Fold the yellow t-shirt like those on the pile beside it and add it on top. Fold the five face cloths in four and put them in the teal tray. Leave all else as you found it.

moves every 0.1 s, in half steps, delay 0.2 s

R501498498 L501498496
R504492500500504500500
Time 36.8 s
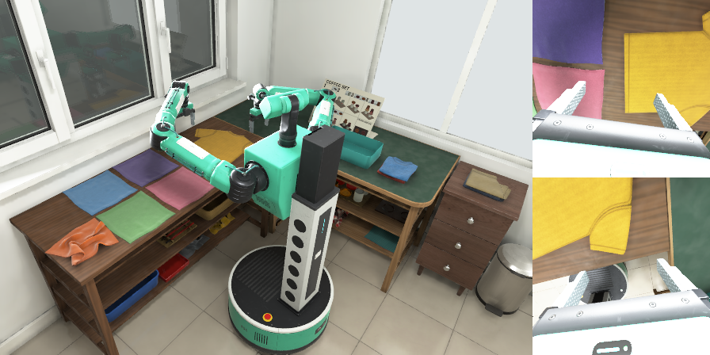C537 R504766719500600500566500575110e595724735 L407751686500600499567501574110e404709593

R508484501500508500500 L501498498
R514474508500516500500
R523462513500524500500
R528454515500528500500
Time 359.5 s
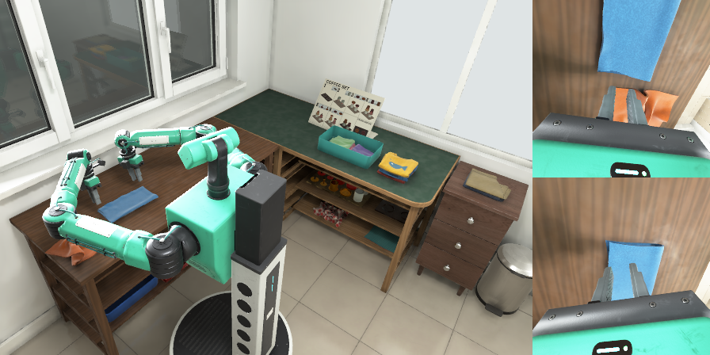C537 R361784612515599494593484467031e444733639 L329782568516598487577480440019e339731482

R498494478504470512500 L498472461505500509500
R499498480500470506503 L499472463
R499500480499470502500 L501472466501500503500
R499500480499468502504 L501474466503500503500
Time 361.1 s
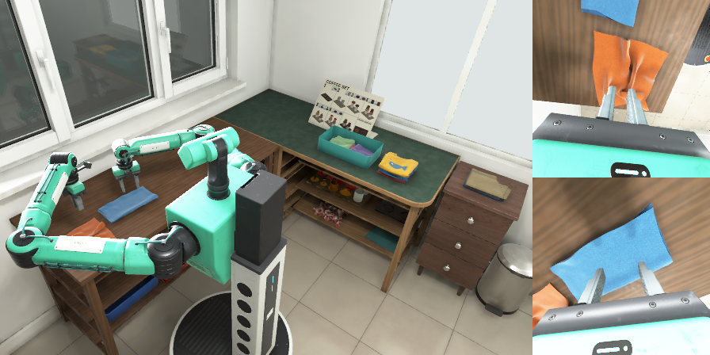C537 R357786595502600500582499558057e441734636 L327762536503600497579496438019e335723445

R495508485499470502500 L501486466501500503500
R494508487499474502503 L499486470501500503500
R495506490499480502500 L501490477
R498504493499486502500 L500492483
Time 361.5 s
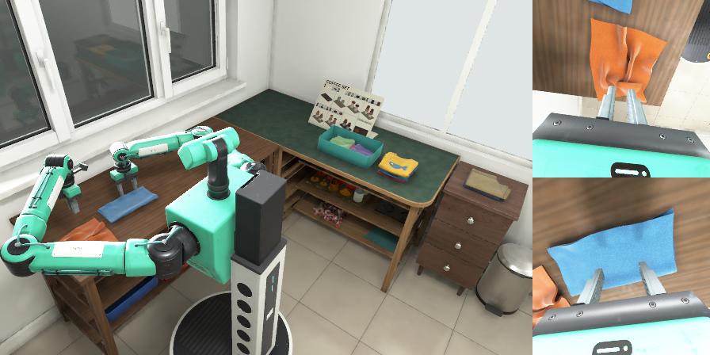C537 R355788592501600500565500576060e439735635 L326759528500600500579499438019e336723438

hold
hold
L503498499
hold
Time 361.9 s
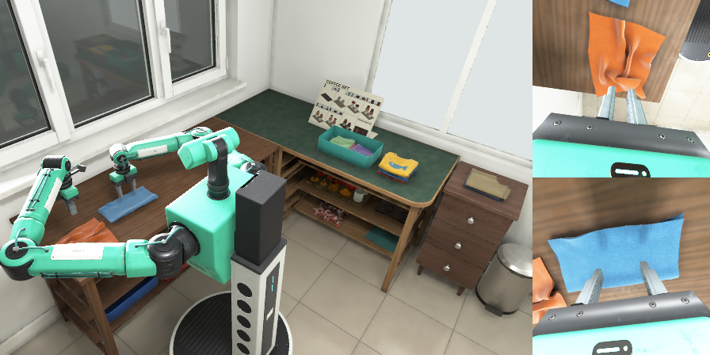C537 R355788591500600500562500579060e438735635 L326759527501600499579499438019e336722436

hold
hold
L504498501
R504498501 L503498503
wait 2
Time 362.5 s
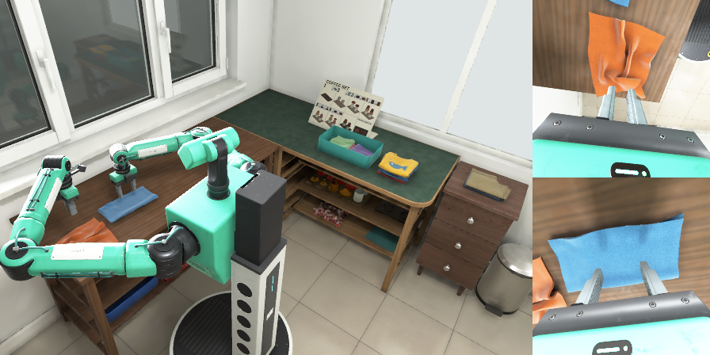C537 R355788591500600500562500579060e439735635 L326759527501600499579499438019e336722436

hold
R503506497
R504514495502502501500
R507524494502504501500
R507532494500506500500e497514497
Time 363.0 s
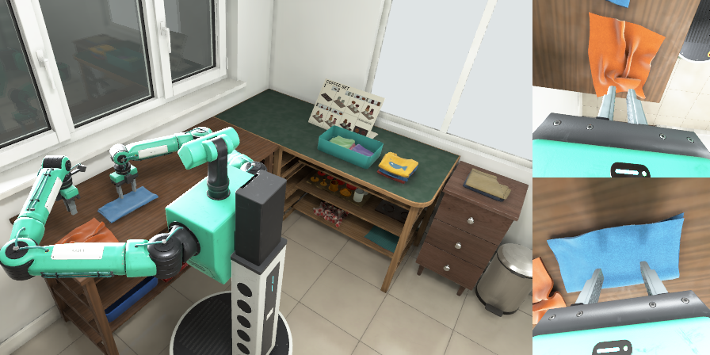C537 R356790591500600500562500578060e439736635 L326759527501600499579499438019e336723436

R503536497e497514497
R503534499 Le500498500
R503526499
R502514501
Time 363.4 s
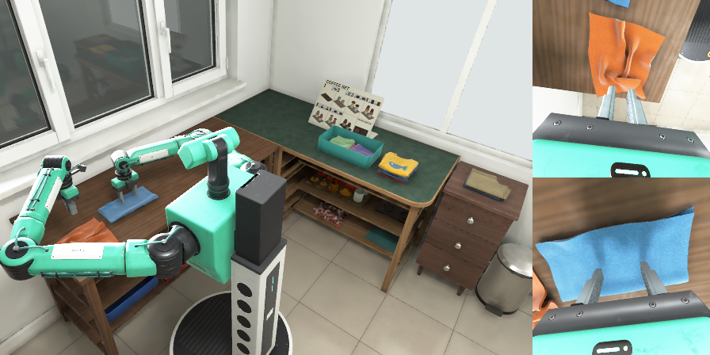C537 R356798590500600500564500577060e439739635 L326759527501600499579499438019e336722436

R502506501 L504498500
hold
hold
R503500499
